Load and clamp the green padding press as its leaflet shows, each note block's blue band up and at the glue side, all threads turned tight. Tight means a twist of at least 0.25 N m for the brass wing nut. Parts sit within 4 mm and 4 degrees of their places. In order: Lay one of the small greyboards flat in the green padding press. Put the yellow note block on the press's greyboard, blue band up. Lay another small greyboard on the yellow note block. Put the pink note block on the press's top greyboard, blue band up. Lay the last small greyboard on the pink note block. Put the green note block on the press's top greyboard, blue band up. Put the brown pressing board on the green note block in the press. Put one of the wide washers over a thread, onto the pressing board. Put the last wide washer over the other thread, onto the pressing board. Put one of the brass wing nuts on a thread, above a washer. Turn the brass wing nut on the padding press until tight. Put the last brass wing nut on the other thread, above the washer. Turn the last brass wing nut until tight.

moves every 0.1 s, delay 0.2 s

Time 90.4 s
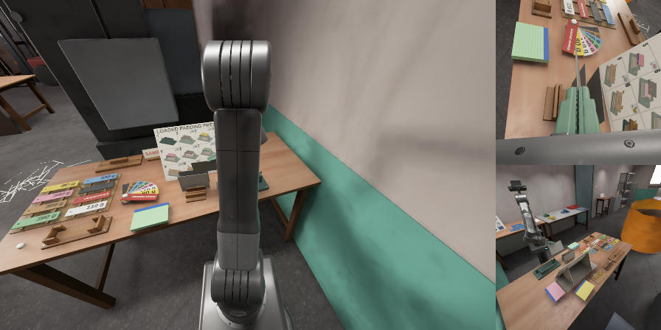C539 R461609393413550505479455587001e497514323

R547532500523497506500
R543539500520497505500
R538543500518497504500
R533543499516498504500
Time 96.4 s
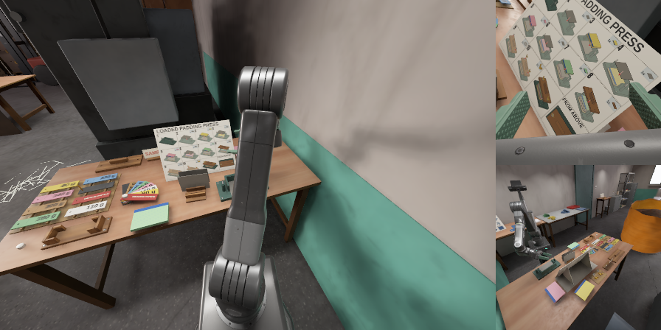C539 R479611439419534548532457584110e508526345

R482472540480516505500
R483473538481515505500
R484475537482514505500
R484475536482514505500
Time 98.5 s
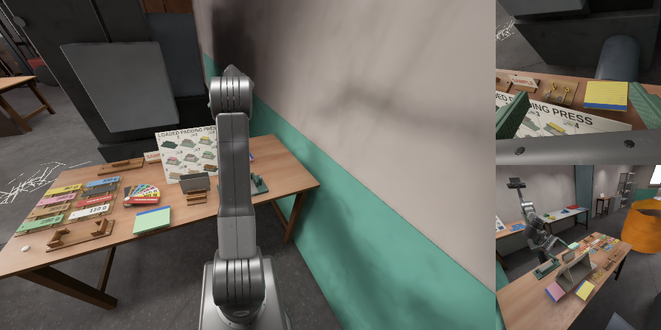C539 R461582480439557555576523560110e490533355

R500481499e500480501
R500485499e500481502
hold
hold
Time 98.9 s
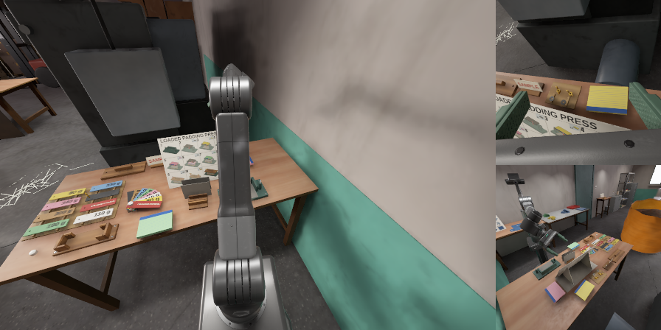C539 R461582480439557555576523560110e490532355

hold
hold
hold
B501500501
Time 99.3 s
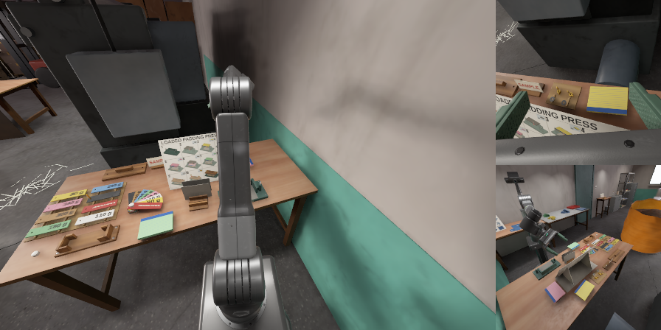C540 R461583480439557555576523560110e490532355

B507497504
B517491509
B528484516
R502501501 B538478522
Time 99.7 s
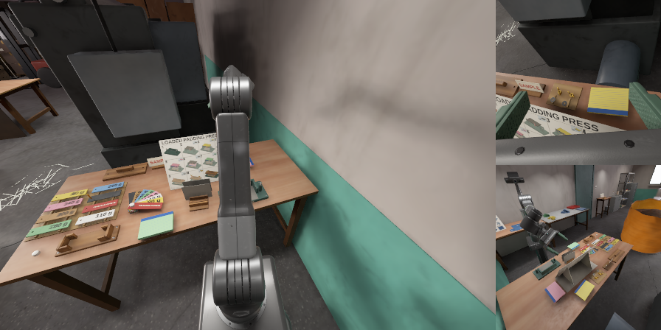C539 R461582481439557555576523560110e490532357

B546475526
B552472530
B556470532
B557469533
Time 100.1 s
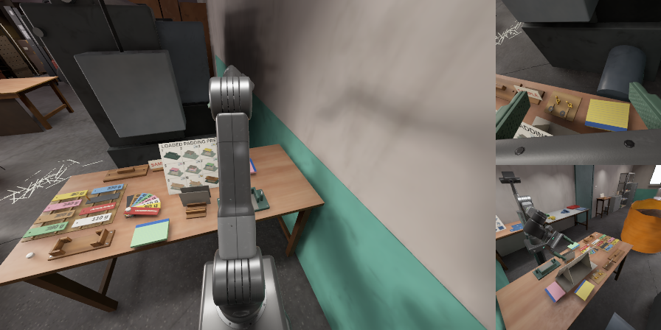C539 R461583480439557555576523560110e489532353

B555471532
B551473530
B546475526
B538479522
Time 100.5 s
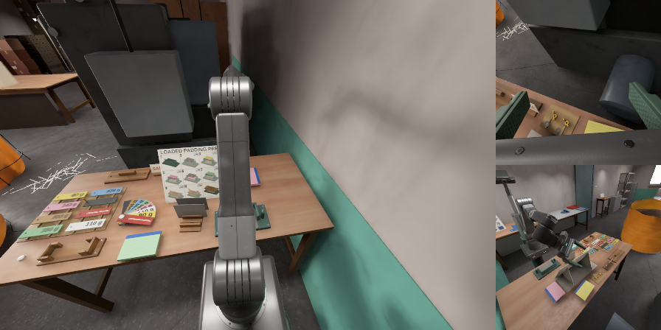C540 R460583480439557555576524560110e489532352

B528485516
B517491510
hold
hold
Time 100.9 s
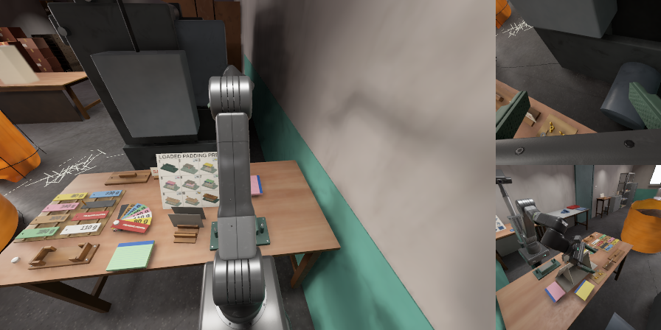C540 R461583479439557555576524560110e489532353

hold
hold
hold
hold
